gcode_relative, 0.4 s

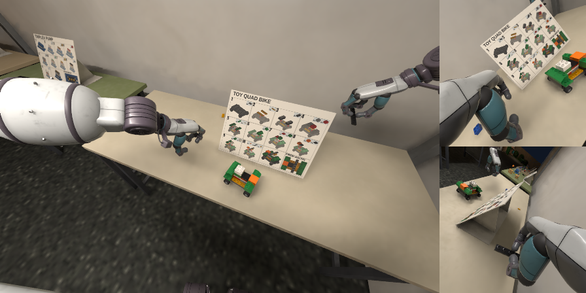R 770 -496 212, 2 -3 -100, 32 95 -3, 2, tips 24 41 134, 27 71 136, 9 55 82. L 589 169 136, 2 -1 -100, -82 58 -2, 26, tips 24 -26 134, 25 -90 135, 9 -54 93. Base. Head 6 51. Camera 217 8 611, 63 7 -77, 11 -99 0

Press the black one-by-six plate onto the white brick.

T1 G91 G1 X-48.4 Y18.9 Z75.7 A-0.7 B-0.5 C-2.6 S0.0
T1 M100 (thumb) -0.1 2.5 -1.0
T1 M100 (index) 0.9 -2.0 -1.6
T1 M100 (middle) 0.0 1.0 -2.6
T2 G91 G1 X0.0 Y0.0 Z0.0 A0.0 B0.0 C0.0 S25.9
